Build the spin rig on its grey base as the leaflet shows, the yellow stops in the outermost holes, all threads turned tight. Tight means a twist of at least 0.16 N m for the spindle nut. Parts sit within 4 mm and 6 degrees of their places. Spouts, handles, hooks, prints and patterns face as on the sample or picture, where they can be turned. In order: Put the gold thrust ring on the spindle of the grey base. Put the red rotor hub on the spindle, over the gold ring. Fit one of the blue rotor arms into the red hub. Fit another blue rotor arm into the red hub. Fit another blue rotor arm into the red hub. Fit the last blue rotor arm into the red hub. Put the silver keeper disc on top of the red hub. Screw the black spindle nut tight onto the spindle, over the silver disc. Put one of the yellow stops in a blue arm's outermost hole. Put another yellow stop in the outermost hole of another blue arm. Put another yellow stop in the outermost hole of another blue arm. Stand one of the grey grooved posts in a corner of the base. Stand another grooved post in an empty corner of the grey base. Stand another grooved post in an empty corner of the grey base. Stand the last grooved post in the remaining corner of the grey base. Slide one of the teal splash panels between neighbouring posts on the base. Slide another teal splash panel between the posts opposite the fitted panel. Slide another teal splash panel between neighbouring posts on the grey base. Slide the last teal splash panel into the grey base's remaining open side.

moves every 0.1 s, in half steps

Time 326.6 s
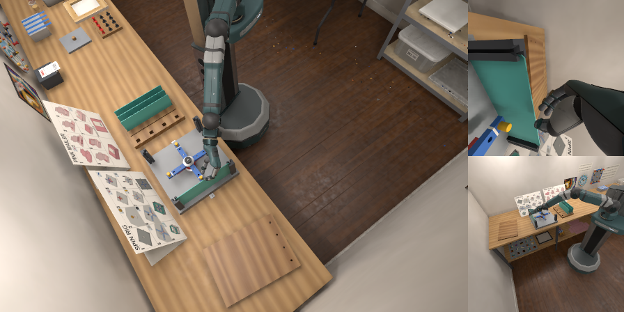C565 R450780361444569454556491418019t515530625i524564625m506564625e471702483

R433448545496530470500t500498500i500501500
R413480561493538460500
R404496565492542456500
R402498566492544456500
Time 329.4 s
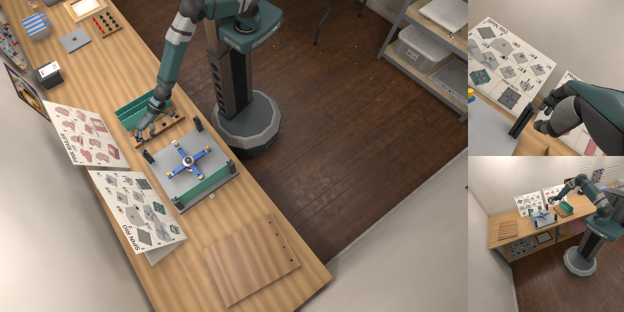C565 R380781406485592465424466444020t515529625i524564625m506564625e450681491

B562497443
B565496440
B568496438
B570496436
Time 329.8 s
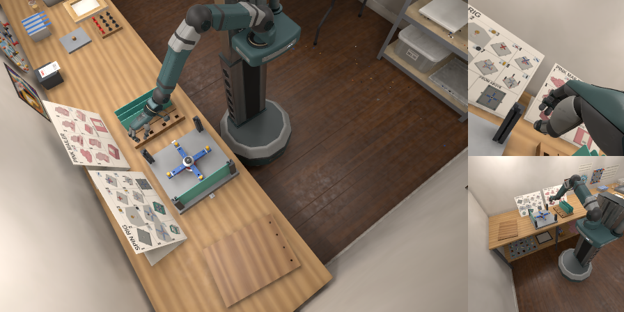C565 R373781407479592468416466458020t515529625i524564625m506564625e457681478

R500500500 B571496436
B571495434
B571495434
B569496438
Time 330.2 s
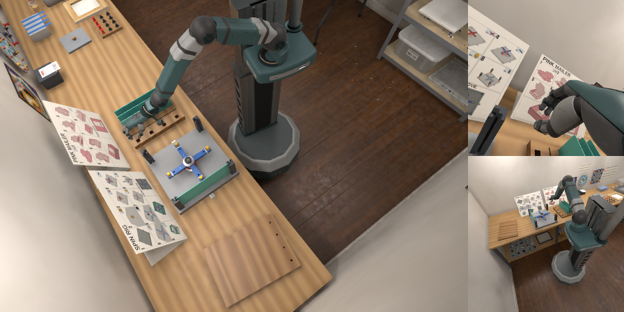C565 R366781410473592473409466475020t515529625i524564625m506564625e462681462

B567496441
B563496442
B559496446
B554497452
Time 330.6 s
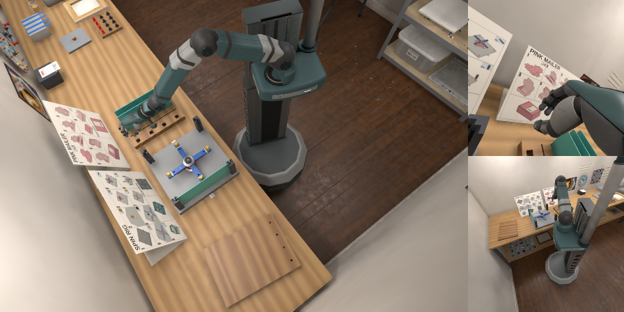C565 R359781413469592478406466492020t515529625i524564625m506564625e464681448

B548497457
R500500500 B543498462
B536498468
B529498474
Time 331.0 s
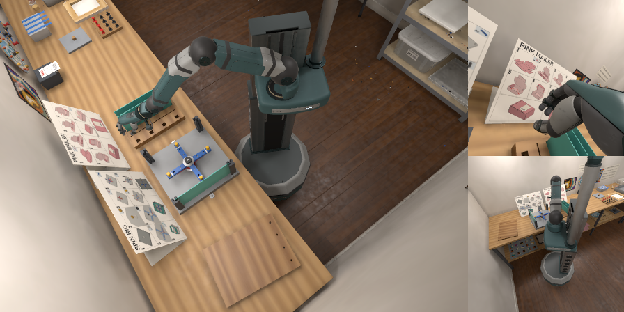C565 R355781416466592483406466505020t515529625i524564625m506564625e463681437

B522499481
R501500502 B514499490
R501500498 B506499495
hold
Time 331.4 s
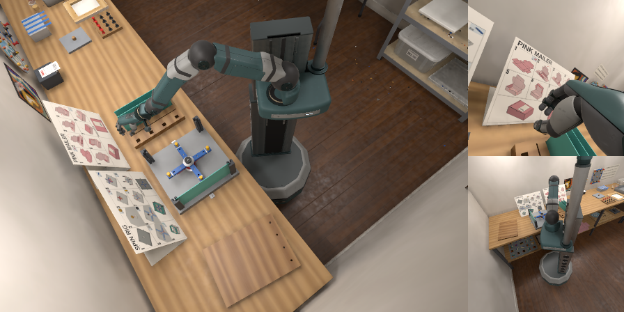C565 R355781415466592483406466507020t515529625i524564625m506564625e463681433

hold
hold
R499500498
hold
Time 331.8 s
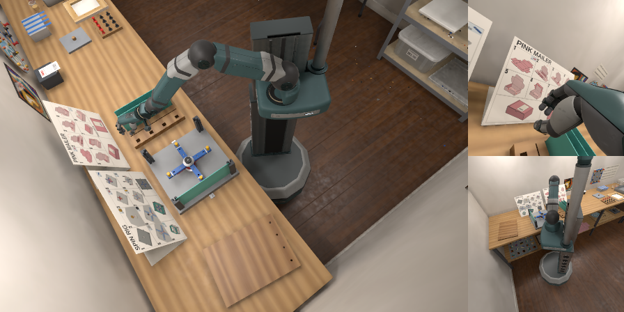C565 R355781416465592483406466507020t515529625i524564625m506564625e463681433

hold
hold
hold
R506500513494506500500 B500500500
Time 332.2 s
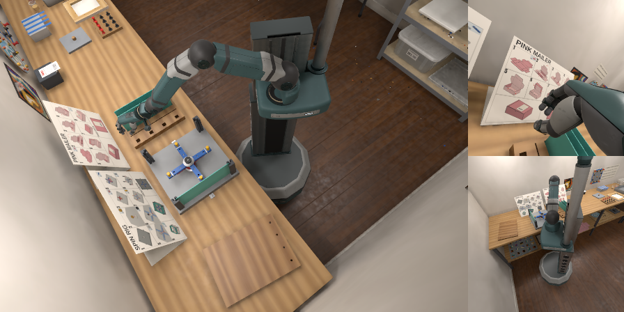C565 R355781417465592483406466508020t515529625i524564625m506564625e463682434

R510502530487514499500
R518504553479522497500
R526506574470532498500
R531506593460540498500
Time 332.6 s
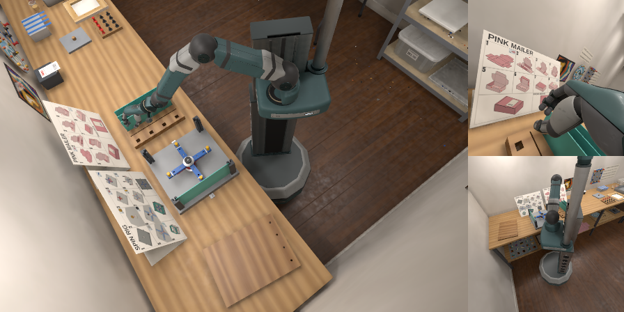C565 R359782429462589473410472532020t515529625i524564625m506564625e464679438

R537510606456546497500
R538510610454548500500
R540510609455548502500
R537510598459544503500
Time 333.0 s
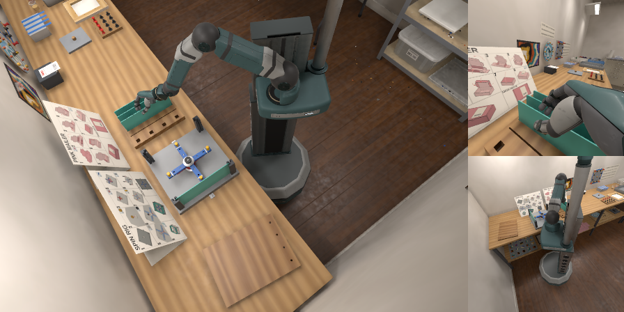C565 R367783452450577460428489569020t515529625i524564625m506564625e466677448

R529510583466538503500
R520516559478526502500
R513522534488514501500
R507516517494506502500
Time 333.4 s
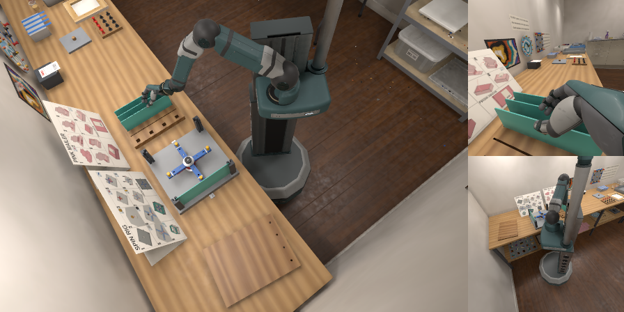C565 R370787462442569457441500581020t515529625i524564625m506564625e466678454

hold
hold
hold
R498514501
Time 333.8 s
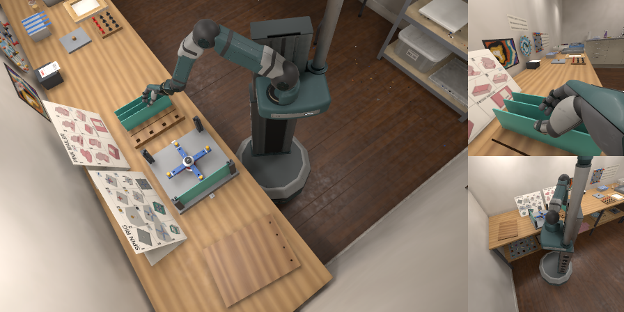C565 R370787462441569458441500581020t515529625i524564625m506564625e466678454

R498528501500500500500
R498536501
R500534500
R500528500
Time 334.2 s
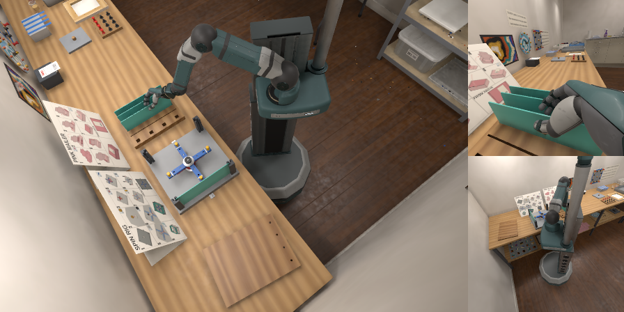C565 R370794463441569458441500581020t515529625i524564625m506564625e463683455

R500520500t500506500i500496500m500495500
R502512499
R500504500t500506500i500495500m500495500
R500502500t500506500i500495500m500495500
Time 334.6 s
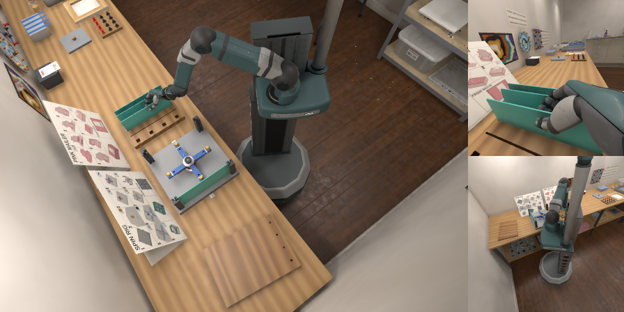C565 R370797463441569458441500581010t515534625i524560625m506559625e462686455

Rt500505500i500495500m500495500
Rt500505500i500495500m500495500
Rt500505500i500495500m500495500
Rt500502500i500495500m500499500
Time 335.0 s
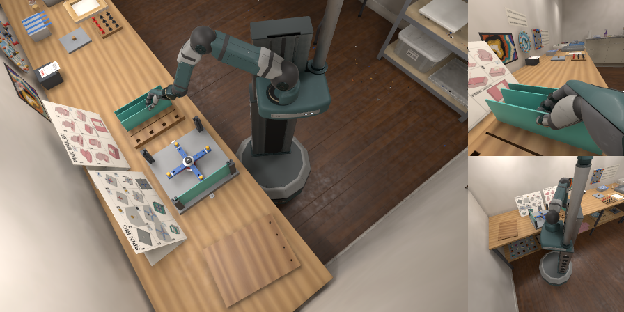C565 R370797463441569458441500581000t515539625i524554626m506554626e462686455

Rt501509497i499497499m500496498
Rt502517493i498494497m500493496
Rt502523490i498492495m499490494
R500498500
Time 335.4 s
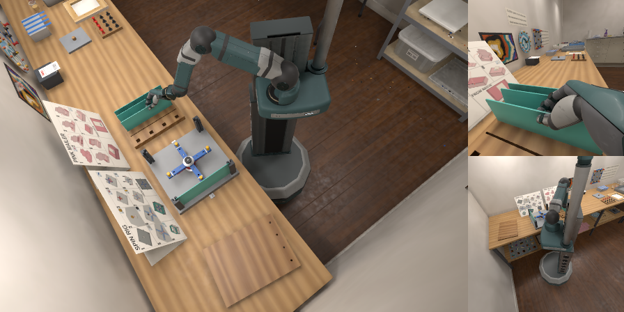C565 R370797463441569458441500581000t515541624i524554625m506554625e462686455

R500486500i498490496m499489494
R500468500
R500442500
R502418499
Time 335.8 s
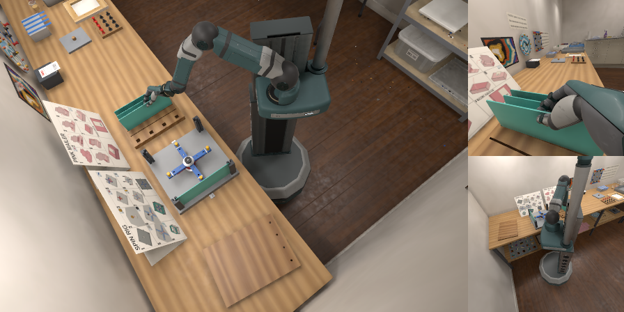C565 R370788463441569458441500581000t515541624i524554625m507554625e464681455

R500396500
R499388498
R499408498
R499436498
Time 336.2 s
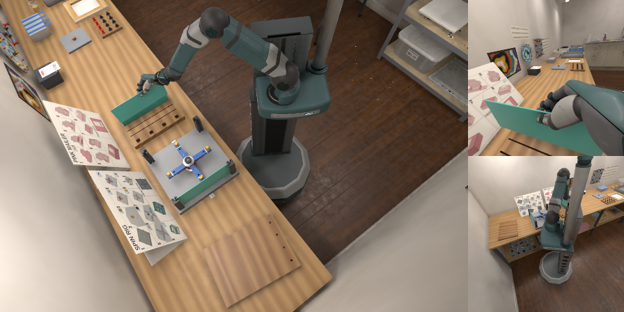C565 R370767463441569458441500581000t515541624i524554625m507554625e474666453

R499468498
hold
hold
hold
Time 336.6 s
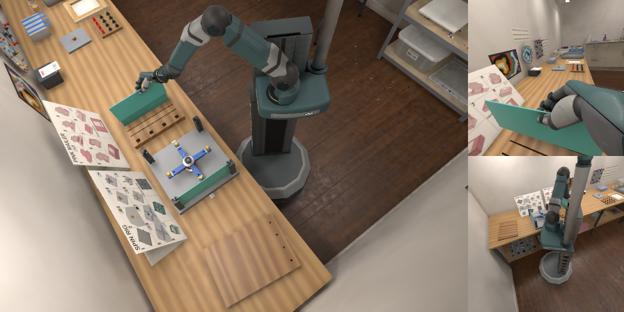C565 R370764463442569458441500581000t515541624i524554625m507554625e476664452

R500498500 B504500499
B515500496
B531500492
B544500489
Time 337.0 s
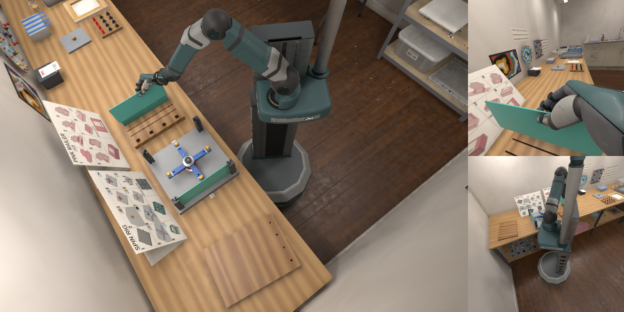C565 R370764458441569459443500582000t515541624i524554625m507554625e477664447

B552500487
Rt503521491i497490496 B553500486
B548500487
R501500502 B537500489
